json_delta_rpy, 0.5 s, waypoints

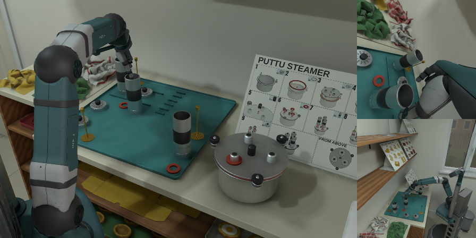R 425 491 182, 25 -9 -96, 29 96 -1, 49, tips 15 4 125, 15 93 126, 6 43 74. Base. Camera 60 -690 781, 35 75 -56, 90 -43 -2

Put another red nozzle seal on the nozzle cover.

{"arm": {"position": {"x": 4.1, "y": 0.2, "z": -1.6}, "rotation": {"roll": 4.4, "pitch": 11.4, "yaw": -16.5}, "grip": 0.50, "thumb": {"thumb_x": -0.1, "thumb_y": 1.0, "thumb_z": -0.2}, "index": {"index_x": 0.0, "index_y": -4.1, "index_z": 0.0}, "middle": {"middle_x": 0.5, "middle_y": 0.0, "middle_z": -0.9}}, "base": {"forward": -0.1, "left": 0.0, "turn_left": 0.0}}
